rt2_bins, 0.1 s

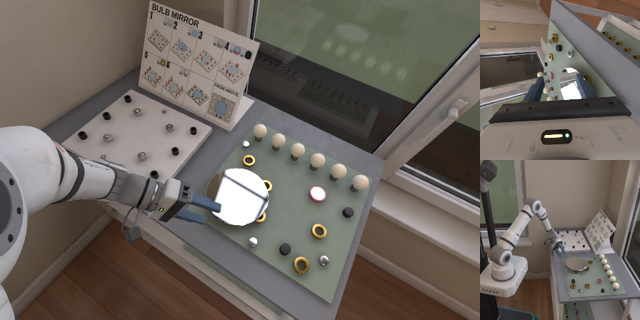R 405 345 125, 62 -61 -48, -41 26 -87, 64. Base. Camera 289 159 671, 41 39 -82, 77 -64 8

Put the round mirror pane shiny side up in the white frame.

0 128 138 122 124 120 139 107 128 128 128
